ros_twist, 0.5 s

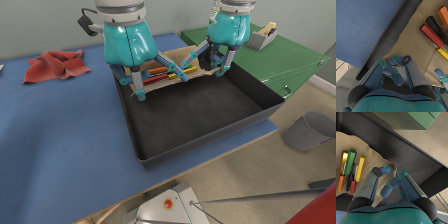R 356 -276 55, -3 0 -100, -95 32 3, 0, tips 0 -5 121, -17 0 79, 0 8 123, -98 0 107. L 351 -68 70, -3 0 -100, 98 -19 -2, 0, tips 0 0 117, -17 0 79, 0 -12 124, -97 0 107. Base. Head -26 52. Camera 145 -33 253, 56 -27 -78, -44 -90 0

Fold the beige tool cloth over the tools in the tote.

right_twist: {linear: {x: -0.052, y: 0.000, z: 0.001}, angular: {x: 0.00, y: 0.07, z: 0.02}}
right_gripper: {position: 0.000}
right_thumb: {thumb_x: 0.000, thumb_y: 0.000, thumb_z: 0.000}
right_index: {index_x: 0.000, index_y: 0.000, index_z: 0.000}
right_middle: {middle_x: 0.000, middle_y: 0.000, middle_z: 0.000}
right_ring: {ring_x: 0.000, ring_y: 0.000, ring_z: 0.000}
left_twist: {linear: {x: -0.055, y: 0.000, z: 0.002}, angular: {x: -0.01, y: 0.08, z: 0.00}}
left_gripper: {position: 0.000}
left_thumb: {thumb_x: 0.000, thumb_y: 0.000, thumb_z: 0.000}
left_index: {index_x: 0.000, index_y: 0.000, index_z: 0.000}
left_middle: {middle_x: 0.000, middle_y: 0.000, middle_z: 0.000}
left_ring: {ring_x: 0.000, ring_y: 0.000, ring_z: 0.000}
cmd_vel: {linear: {x: 0.000, y: 0.000}, angular: {z: 0.000}}
head: {pan: 0.00, tilt: 0.00}
